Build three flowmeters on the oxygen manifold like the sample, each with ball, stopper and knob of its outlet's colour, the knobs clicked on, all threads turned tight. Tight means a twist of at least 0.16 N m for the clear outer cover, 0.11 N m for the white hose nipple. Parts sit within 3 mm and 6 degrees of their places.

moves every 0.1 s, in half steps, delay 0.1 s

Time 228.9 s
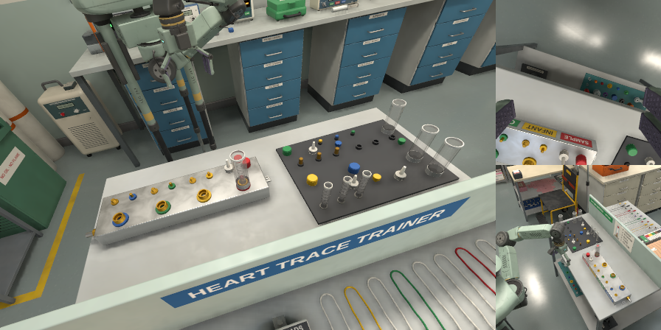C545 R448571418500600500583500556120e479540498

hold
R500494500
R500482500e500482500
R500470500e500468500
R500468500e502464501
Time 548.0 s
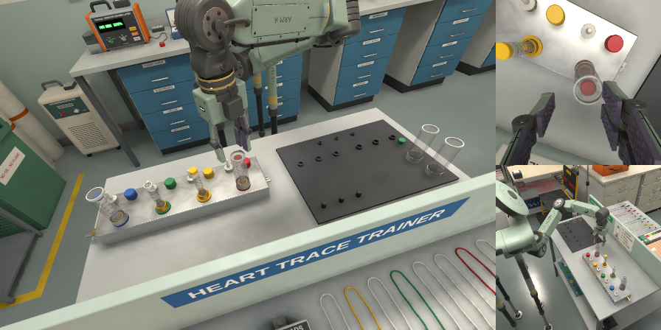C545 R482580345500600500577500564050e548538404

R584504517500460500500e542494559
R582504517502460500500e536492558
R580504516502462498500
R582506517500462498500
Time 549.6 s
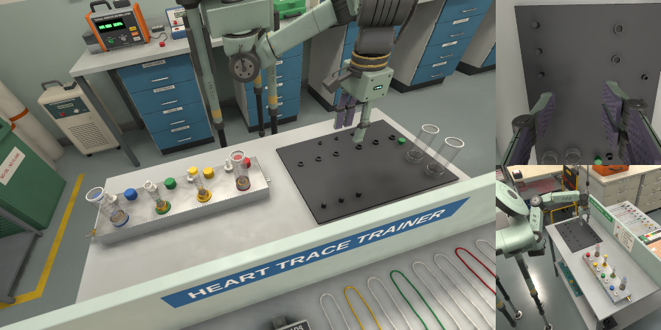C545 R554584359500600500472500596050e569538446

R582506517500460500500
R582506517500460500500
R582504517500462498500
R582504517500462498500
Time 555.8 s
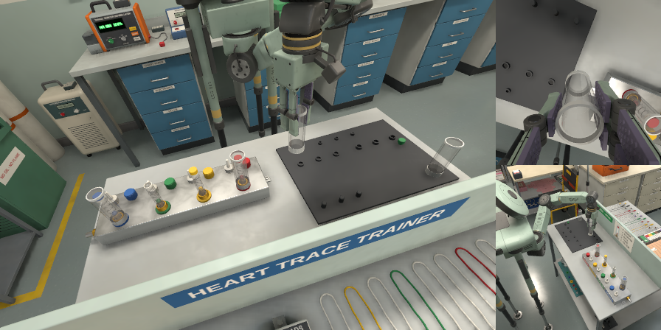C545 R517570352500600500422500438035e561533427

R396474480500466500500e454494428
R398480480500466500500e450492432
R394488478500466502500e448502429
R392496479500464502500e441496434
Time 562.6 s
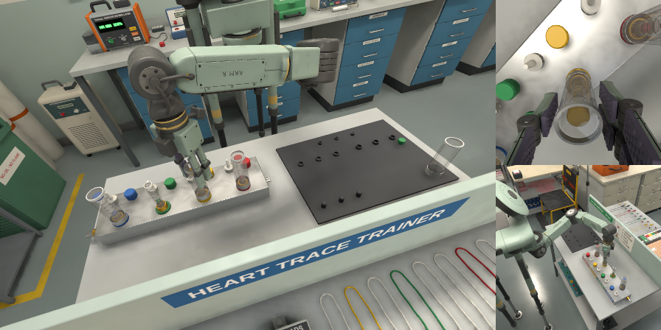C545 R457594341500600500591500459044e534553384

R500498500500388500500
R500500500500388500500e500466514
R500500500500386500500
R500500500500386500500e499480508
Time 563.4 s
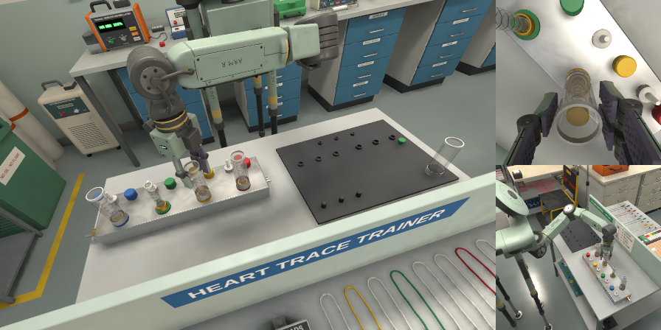C545 R457594341500600500536500593044e533543388

R500502498500386500500e501512494
R500500500500386500500e502502500
R500500500500388500500e502502500
R502500500500388500500e500500500
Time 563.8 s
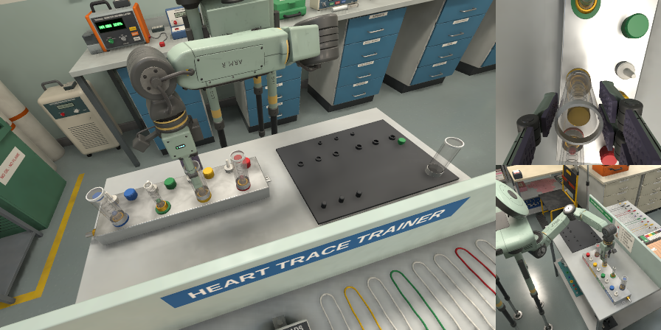C545 R457594340500600500456500590044e534544388

R500500500500386500500e502498502
R500500500500388500500e498502498
R500498500500386500500e500496502
R500500500500384500500e500504498
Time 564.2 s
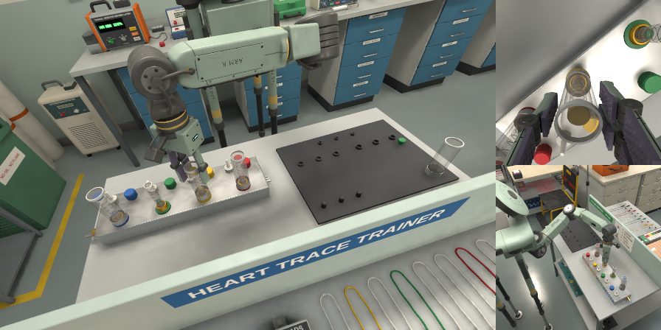C545 R457594341500600500405500530044e534544388

R500500500500386500500e500498500
R500500500500386500500e498502498
R500500500500386500500e500500500
R500500500500386500500e500498502
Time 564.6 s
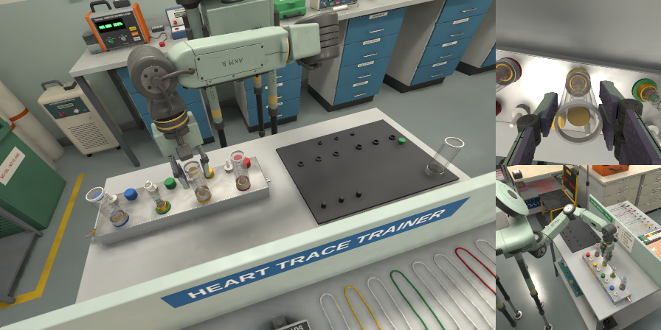C545 R457594340500600500413500450044e534544388

R500500500500396500500e500504498
R500500500500432500500
hold
R500500500500496500500
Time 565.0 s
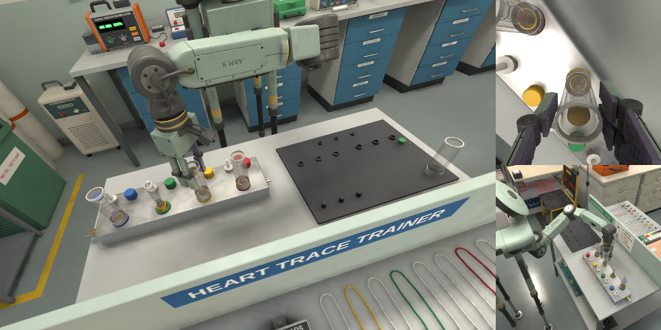C545 R457594340500600500465500406044e534544388

R500500502500500500486
hold
R500500500
hold
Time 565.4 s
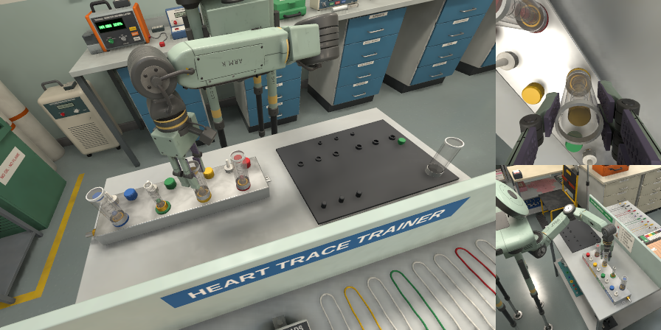C545 R457594341500600500467500405037e534544388

hold
hold
R500500500500508500493
R500500500500546500504
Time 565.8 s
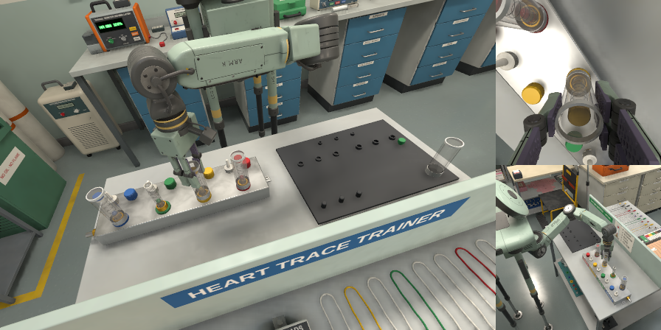C545 R457594341500600500467500406035e534544388

R500500500500586500500e500532486
R500500500500608500500
R500500500500612500500
R500500500500614500500
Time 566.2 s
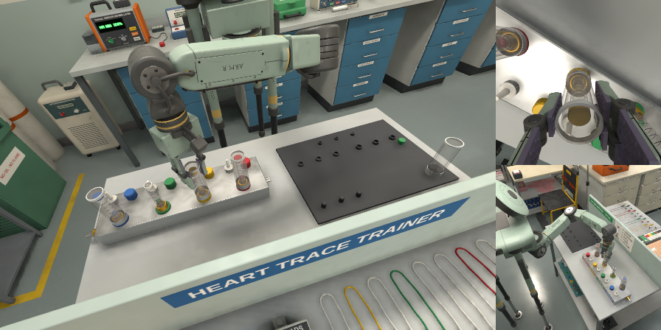C545 R457594341500600500425500434035e534549386

R500500500500612500500e499510496
R500500500500614500500e498498500
R500500500500616500500
R500500500500614500500e498504498
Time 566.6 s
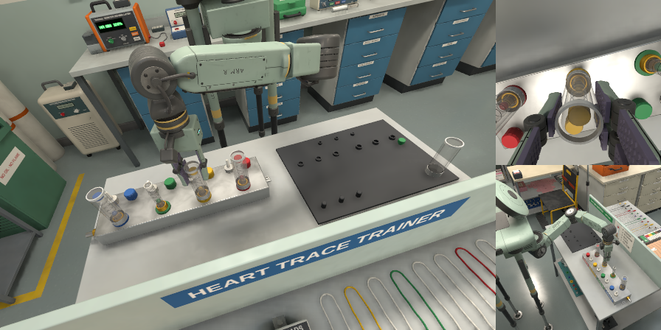C545 R457594341500600500400500510035e534552385

R500500500500612500500e498496500
R500500500500612500500
R500500500500614500500e500494502
R500500500500614500500
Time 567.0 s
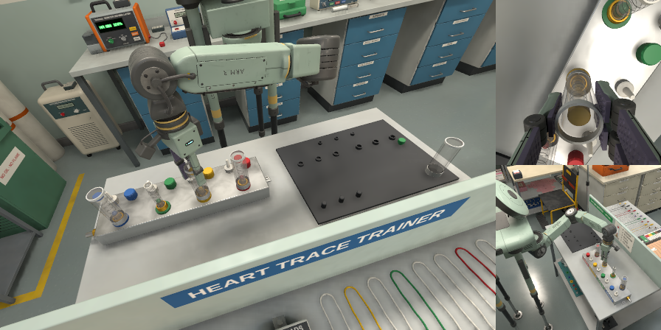C545 R457594340500600500439500579035e534553385

R500500502500616500500
R500500502500616500500e500494502
R500500502500616500500
R500500502498612500500e500500500
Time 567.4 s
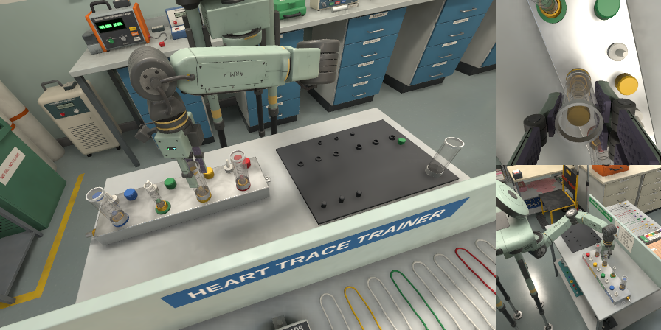C545 R457594340500600500507500600035e534553384

R500500502500616500500e500494502
R500500502500616500500
R500500502500612500500e502508498
R500500500500612500500e502496502
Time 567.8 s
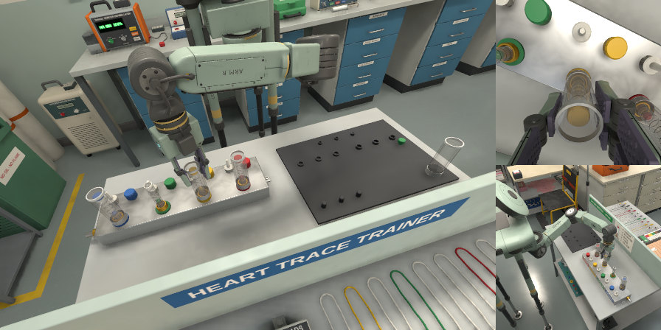C545 R457594340500600500584500555035e534552384

R502500500500614500500
R502500500500614500500e502510498
R502500500500606500500e501492504
R500500500500568500500
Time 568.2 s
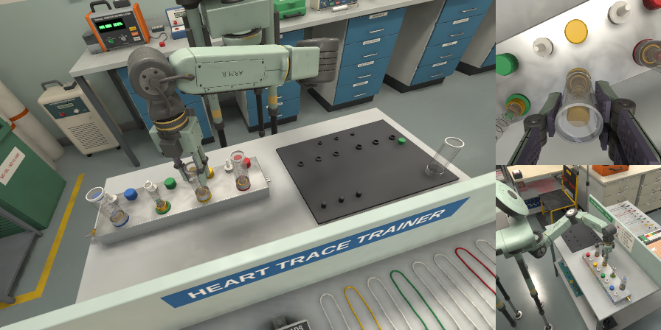C545 R457594340500600500597500477035e534553384

R500500500500526500500
hold
hold
R502500500500500500510
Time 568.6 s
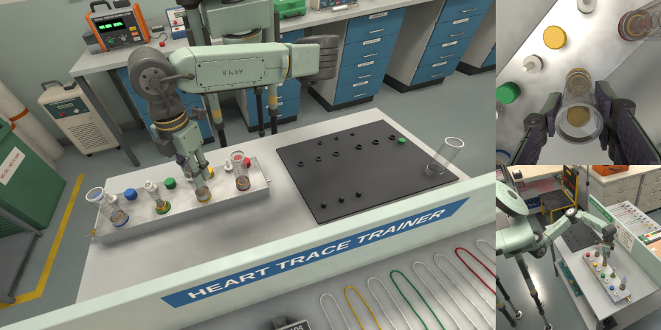C545 R457594341500600500586500448035e534552385

R502500500500500500509
hold
hold
R498500500500492500500
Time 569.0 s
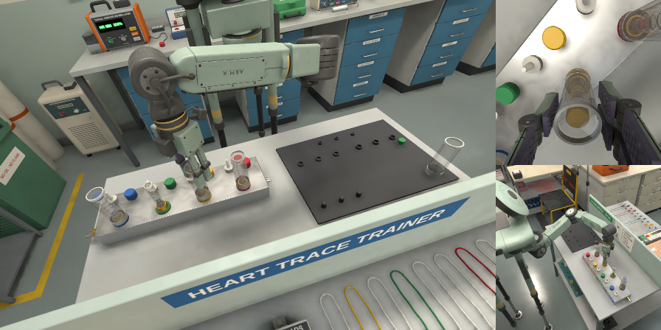C545 R458594341500600500585500448044e534552385

R498500500500454500500
R500500500500414500500
R502500500500392500500
R500498500500386502500e502462516
